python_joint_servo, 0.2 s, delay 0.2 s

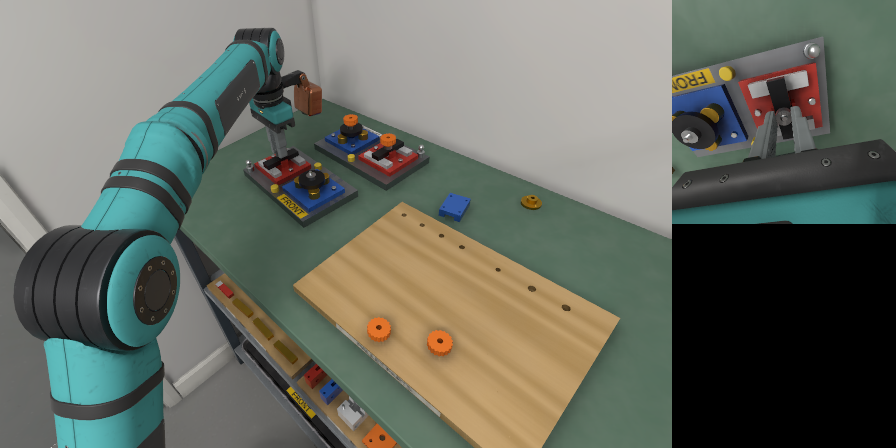R joints -45 28 62 0 89 42, 677 622 71, 0 0 -100, -5 100 0, 19. Camera 359 -126 560, 38 63 -68, 81 -58 -8
arm.servo_j([-0.790, 0.495, 1.088, 0.002, 1.553, 0.737])
arm.gripper.move(0.019)

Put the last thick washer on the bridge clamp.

arm.servo_j([-0.790, 0.496, 1.097, 0.003, 1.545, 0.737])
arm.gripper.move(0.034)
